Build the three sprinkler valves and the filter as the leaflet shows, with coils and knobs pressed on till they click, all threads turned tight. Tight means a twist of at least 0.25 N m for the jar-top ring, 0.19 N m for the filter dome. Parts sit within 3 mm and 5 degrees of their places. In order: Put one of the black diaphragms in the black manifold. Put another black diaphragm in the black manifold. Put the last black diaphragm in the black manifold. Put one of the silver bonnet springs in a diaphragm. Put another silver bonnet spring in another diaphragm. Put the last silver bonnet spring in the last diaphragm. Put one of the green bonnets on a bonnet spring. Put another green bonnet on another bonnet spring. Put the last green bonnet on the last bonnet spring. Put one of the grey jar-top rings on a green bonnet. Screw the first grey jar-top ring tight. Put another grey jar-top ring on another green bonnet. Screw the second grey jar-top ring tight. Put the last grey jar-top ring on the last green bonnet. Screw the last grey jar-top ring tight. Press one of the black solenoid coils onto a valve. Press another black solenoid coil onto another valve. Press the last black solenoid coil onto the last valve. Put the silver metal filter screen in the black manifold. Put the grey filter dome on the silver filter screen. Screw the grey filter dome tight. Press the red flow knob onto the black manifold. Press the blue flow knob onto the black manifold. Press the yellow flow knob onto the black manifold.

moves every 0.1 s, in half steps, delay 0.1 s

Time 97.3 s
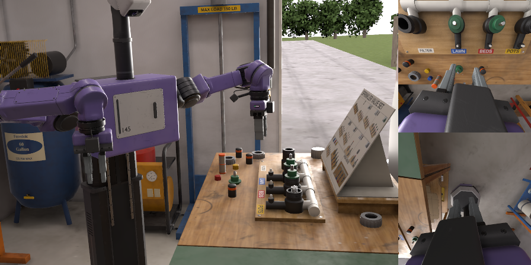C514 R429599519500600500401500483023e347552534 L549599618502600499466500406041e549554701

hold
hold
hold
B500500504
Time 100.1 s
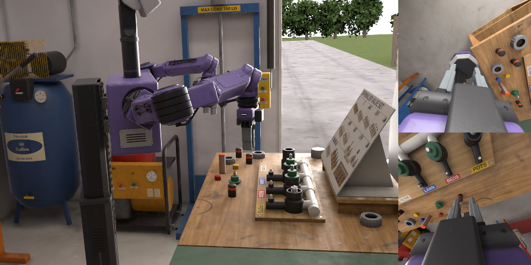C514 R536599586500600500466500406023e483551521 L507599739500600500565500424041e435555780

R499500498 L501500497 B500500547
B500500539
B500500530
R499500498 B500500522
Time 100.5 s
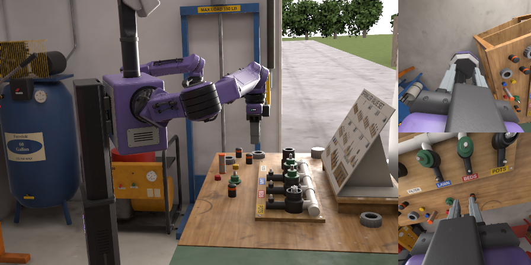C514 R543599602500600500480500402023e500551531 L493600749500600500575500434041e416555780

B500500513
R499500496 L501498497 B500500506
hold
hold
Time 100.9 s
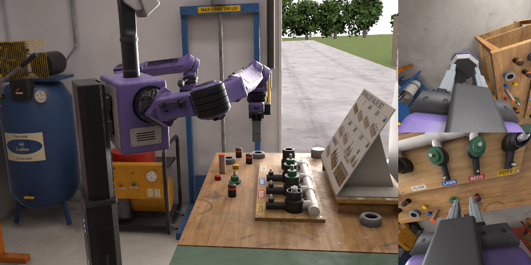C514 R545599607500600500484500401023e505551534 L488600752500600500578500438041e410555779

hold
hold
R491506511500498500500
R482514521500496500531
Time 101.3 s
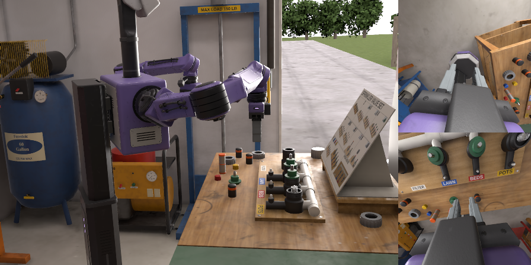C514 R545599607500600500484500401023e505552534 L488599752500600500578500438041e410555779

R470532536500494500500
R462552545500492500500
R456572551500488500500
R455584554500486500500
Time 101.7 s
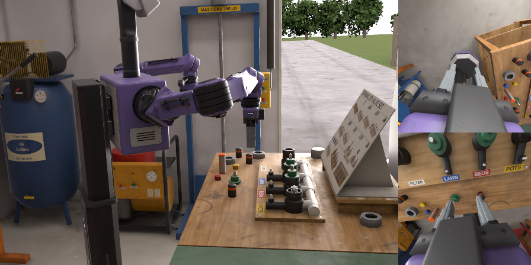C514 R539606613500600499488499401054e507550536 L488599751500600500578500438041e410555779

R455590554503486501500
R456588551503488501500e541494541
R461578545502488499500e541500541
R467564539502490499500e537500540
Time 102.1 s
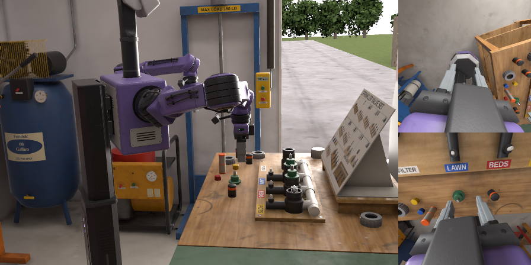C514 R532621623500600499496499400054e513547542 L488599751500600500578500438041e410555779

R475548532502492499500e530502532
R483532523
R489516512
R496506506502498499500
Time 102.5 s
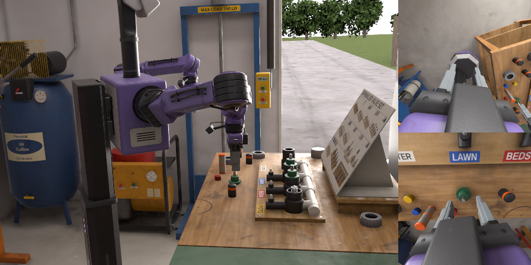C514 R527630628500600499501499400054e519547549 L488599752500600500578500438041e410555779

hold
hold
hold
R500516500
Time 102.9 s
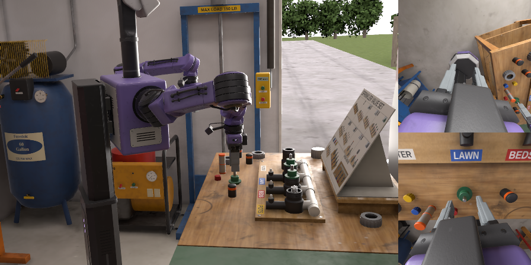C514 R527630628500600500501500400054e520547549 L488599751500600500578500438041e410555779

R500534500
R500546500
R500548500
R500540500
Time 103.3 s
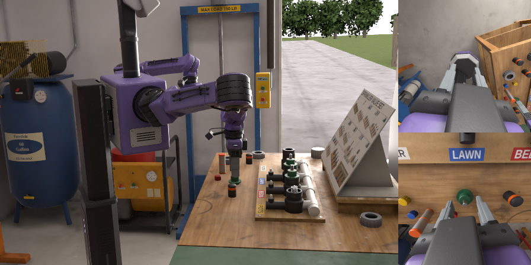C514 R527636629500600500501500400054e521548551 L488599751500600500578500438041e410555779

R499530498
R499516498
hold
hold
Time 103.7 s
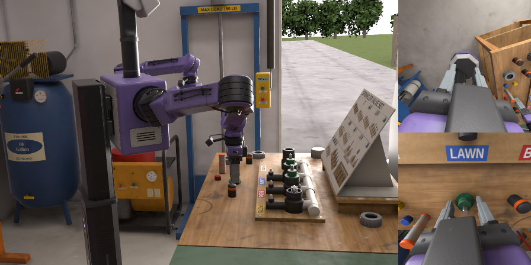C514 R527641628500600500501500400054e523550552 L488599751500600500578500438041e410555779

R500500500500500500460
R500498500500500500460
R500498500500500500464
hold
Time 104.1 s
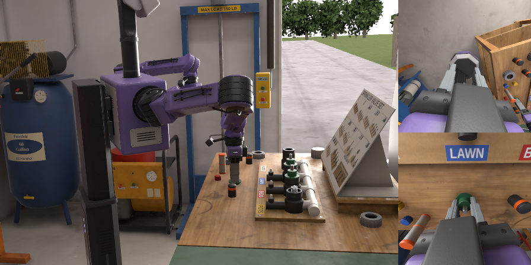C514 R527641628500600500501500400029e523550552 L488599751500600500578500438041e410555779

R500500500
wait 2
R502486499e496502493
R504470494
R513456476500502500500
R524448454500504500500
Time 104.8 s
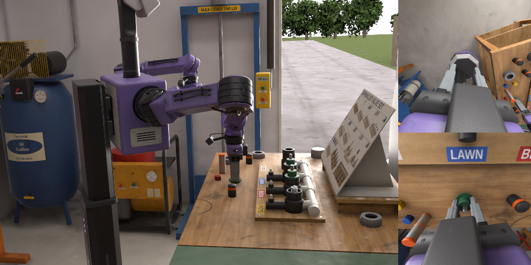C514 R527639628500600500501500400028e522550551 L489599752500600500578500438041e410555779

R537446428498506501500
R546448412498508501500
R551452402498508501500
R554456399498508501500
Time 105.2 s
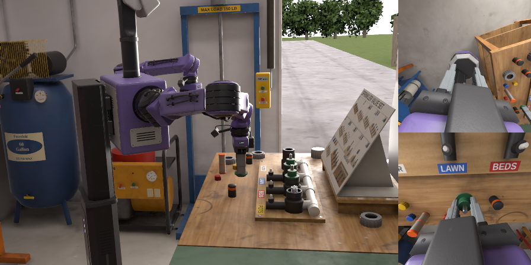C514 R533629617500600501498501400028e511553539 L488599751500600500578500438041e410555779

R555460396498508501500
R557466394498508501500
R557468394498508501500
R557472394498506501500
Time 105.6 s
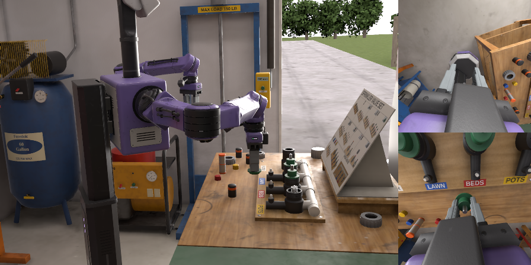C514 R543622599500600501493501400028e497566528 L488599751500600500578500438041e410555779

R558474391496506501500
R558478391497508499500
R558484391497508499500
R557490394497508499500
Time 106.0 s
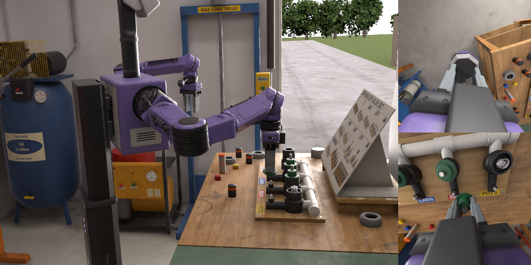C514 R553617581500600501489501401028e490574525 L488599751500600500578500438041e410555779

R552496404498506501500
R544500417498506501500
R534504438
R525506455497504499500
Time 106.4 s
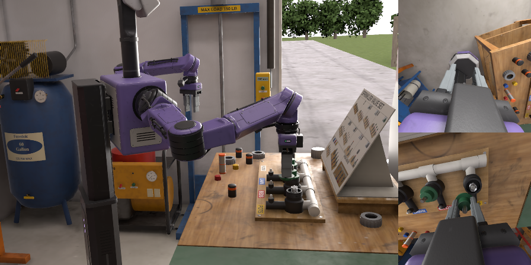C514 R562616563499600501485501401028e489576525 L489599751500600500578500438041e410555779

R514506474
hold
R501500497
hold
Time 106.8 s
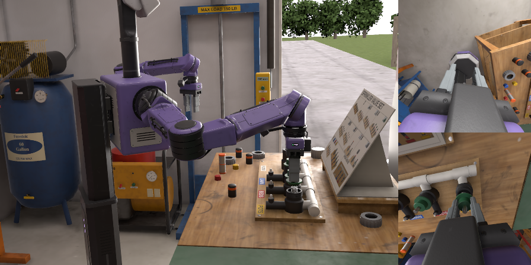C514 R565617557500600500484500401028e489575525 L489599751500600500578500438041e410555779

hold
R500502500
R500504500
R500508500
R500510500
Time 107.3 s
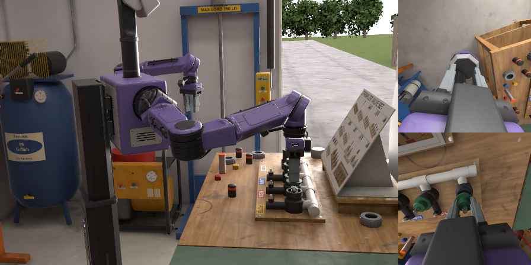C514 R565617557500600500484500401028e489576525 L488599751500600500578500438041e410555779

R498512501
R498514501
R498514501
R500514500
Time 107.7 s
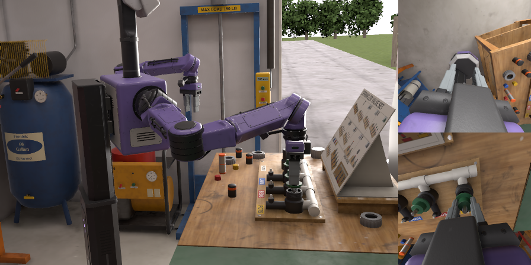C514 R565620558500600500483500401028e489576525 L488599751500600500578500438041e410555779

R500514500
R500514500
R500514500
R500514500
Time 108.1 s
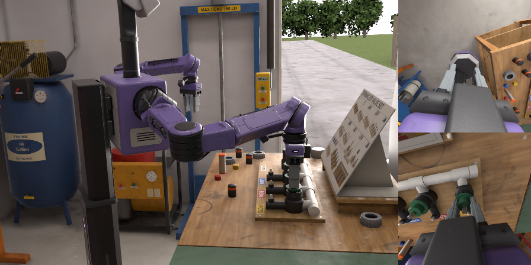C514 R565622558500600500484500401028e488576525 L489599751500600500578500438041e410555779

R500512500
hold
hold
R500500500
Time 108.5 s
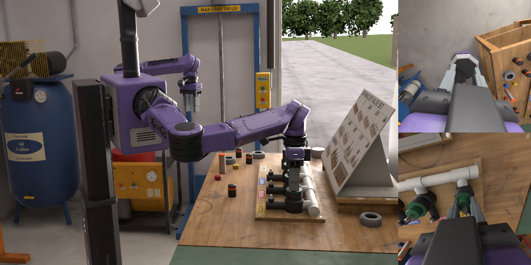C514 R565624558500600500483500401028e488577525 L488599751500600500578500438041e410555779

hold
hold
R500500500500500500513
hold
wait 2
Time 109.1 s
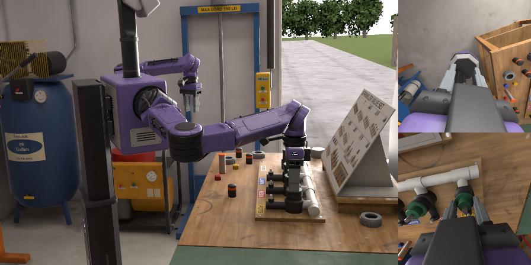C514 R565624558500600500483500401041e488577525 L489599751500600500578500438041e410555779

R500496500
R500482500
R500464500500498500500
R503444497499496498500
R513436487499492496540
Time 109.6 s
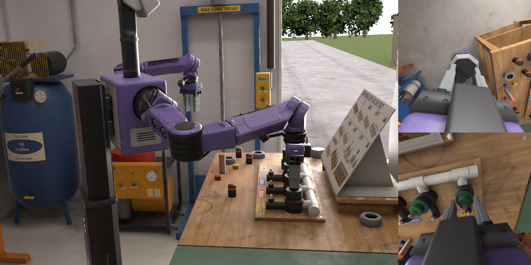C514 R565620557500600500484500401041e488576525 L489599751500600500578500438041e410555779

R532448464499484490500
R552470442499474485500
R572496427500468481500
R583516427500464481500
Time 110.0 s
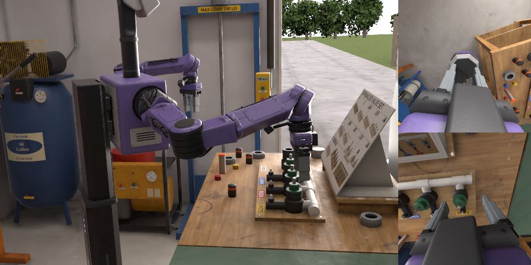C514 R572612551507600500495500400081e490575525 L488599752500600500578500438041e410555779

R590534435501464478500
R593544445501464478500
R597550456503464478500
R598554464503464478500
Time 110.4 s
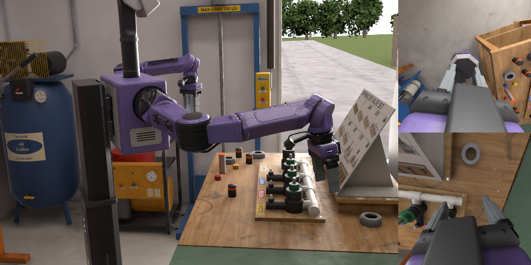C514 R587618540517598504517501402081e494571526 L488599751500600500578500438041e410555779

R598556473505464477500
R597558481505466477500
R592552490505470477500
R580548498506474479500
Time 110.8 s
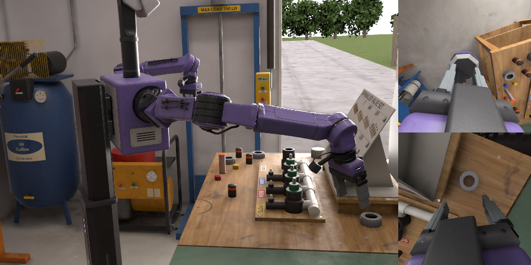C514 R604628535527596513539501408081e506558533 L488599751500600500578500438041e410555779

R562538502505478484500
R546530503504484488500
R527516504
R513508502
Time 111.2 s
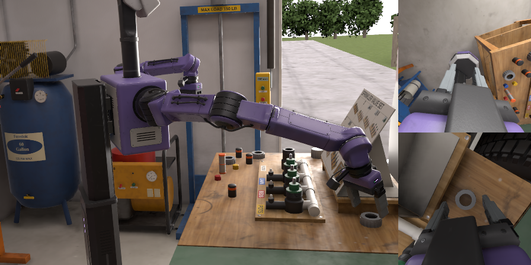C514 R615634536533592519550500414081e517560543 L489599751500600500578500438041e410555779

hold
hold
hold
hold
R498502501
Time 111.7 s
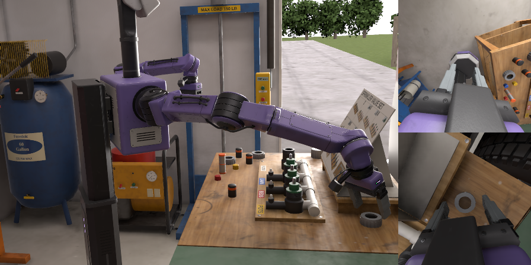C514 R616635536534592520551500414081e519561545 L488599751500600500578500438041e410555779

R498510501
R498520501500498500500
R499530503
R501532502
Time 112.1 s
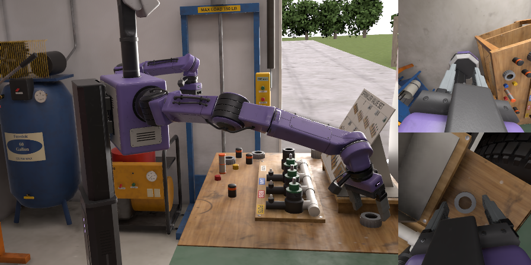C514 R616637536533592520551500414081e519562545 L488599751500600500578500438041e410555779

R500528500
R499518498
hold
hold
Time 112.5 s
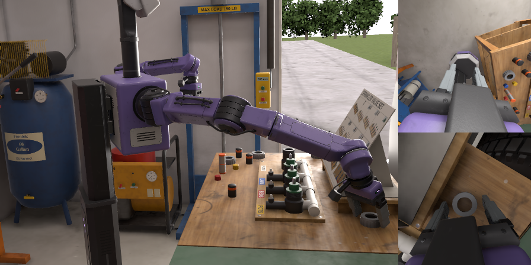C514 R616642536533592520551500414081e520564546 L489599751500600500578500438041e410555779

hold
R501500502500500500460
R500500500500500500460
R500500500500500500460
R500500500500500500490
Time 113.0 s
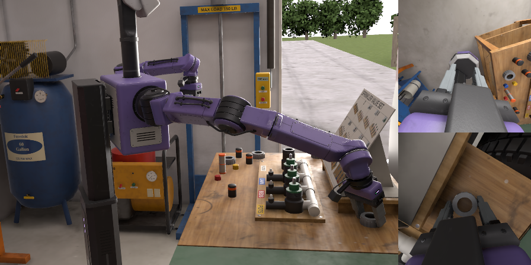C514 R616642536533592520551500414056e520564546 L489599751500600500578500438041e410555779

R500500500500500500490
R500500500500500500490
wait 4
R496486499500502500500
R489472498500504500500
R468456492500510500500
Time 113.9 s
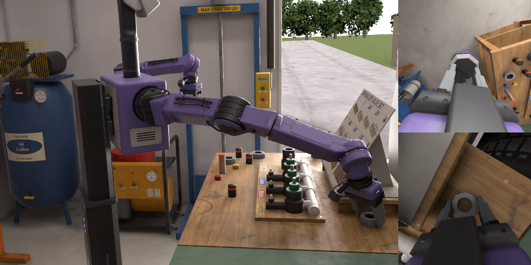C514 R615641536533592520551500414056e520564546 L489599751500600500578500438041e410555779

R443448488501514502500e420478426
R418438494501520502500e383512407
R406432509503524501500
R403428525502526499500
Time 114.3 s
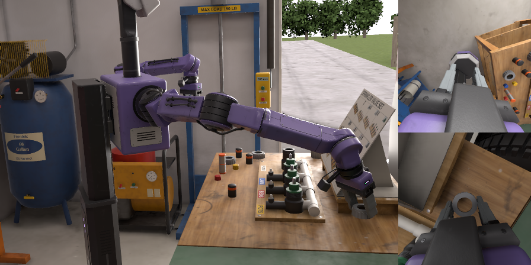C514 R607633534535592517544500410056e507560534 L489599752499600500578500438041e410554779

R407424536500528500500e391602459
R409424542498528501500 L501500502
R408426546499528503500
R406434553499528503500
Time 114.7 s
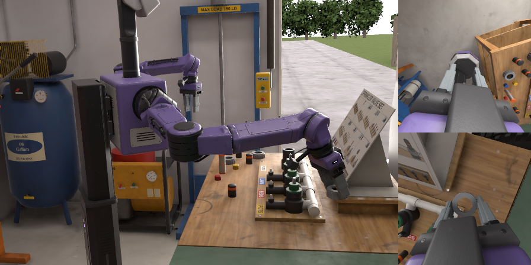C514 R590619540538592512529500404056e486578525 L488599751500600500578500438041e410555779

R406444560499528503500
R411464567499528503500
R420486568501526502500
R442520552501520502500
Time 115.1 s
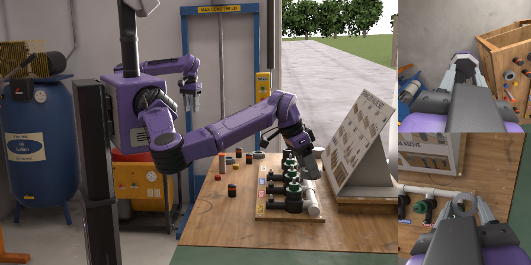C514 R574609550540592504511500401056e476584523 L488599751500600500578500438041e410555779

R464548531501514504500
R483558512e482516502
R494548502501502502500e489516504
R499528498
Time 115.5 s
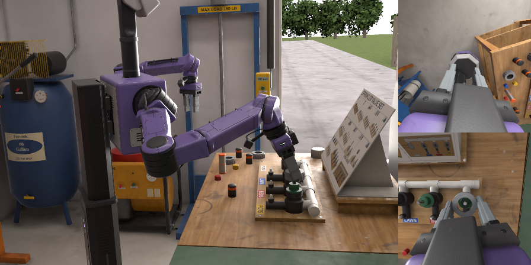C514 R566615558539592500501500400056e471585523 L488599752500600500578500438041e410555779

L500500500
hold
hold
R500502500
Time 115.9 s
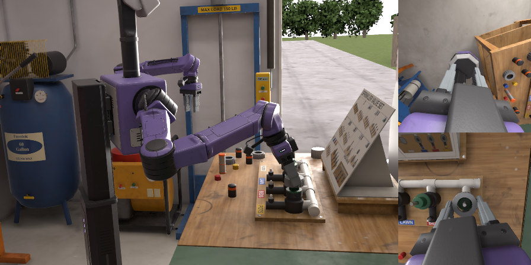C514 R566618558539592501501500400056e470587524 L488599751500600500578500438041e410555779

R500504500
R500508500
R498510501
R498512501
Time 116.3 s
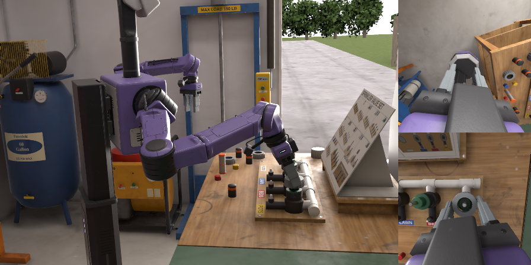C514 R566619557539592500501500400056e470587524 L489599751500600500578500438041e410555779

R500514500
R500514500
R500514500
R500514500
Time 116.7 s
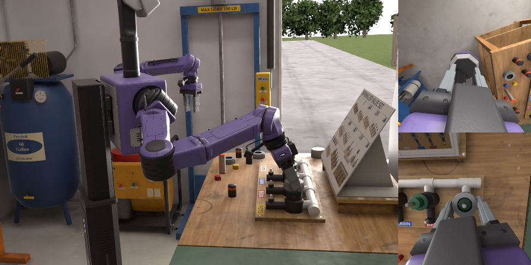C514 R566622558539592500501500400056e469588524 L489599751500600500578500438041e410555779

R500514500
R500514500
R500510500
hold
